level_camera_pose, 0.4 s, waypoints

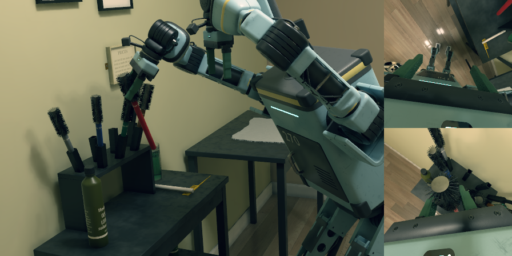R -218 252 1479, -60 80 -2, -33 -22 92, 47. L 66 202 1426, 0 100 0, -32 0 95, 110. Camera 695, -2 25 97, 100 7 0
R446563620440580498467478592047 L517551606500600500468500595110

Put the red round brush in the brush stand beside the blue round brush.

R438540625422563498492493599037
